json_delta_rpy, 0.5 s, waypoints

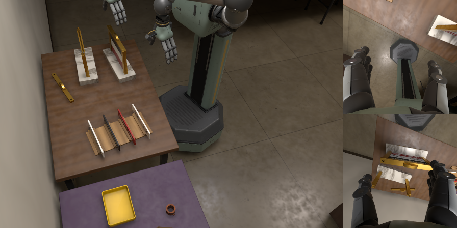R 430 -226 308, 0 0 -100, 0 100 0, 126, tips 0 -75 145, 23 74 147, 0 74 147, -23 74 147. L 394 115 281, 0 0 -100, 0 -100 0, 126, tips 0 76 145, 23 -74 147, 0 -74 147, -23 -74 147. Base. Camera 1124 953 1195, -44 -45 -78, -75 66 5

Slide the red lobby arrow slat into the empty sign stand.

{"right": {"position": {"x": -0.8, "y": -2.3, "z": 0.2}, "rotation": {"roll": 0.1, "pitch": 0.0, "yaw": 0.0}}, "left": {"position": {"x": -0.8, "y": -2.3, "z": 1.0}, "rotation": {"roll": 0.1, "pitch": 0.0, "yaw": 0.0}}, "base": {"forward": 8.8, "left": 13.9, "turn_left": 1.2}}
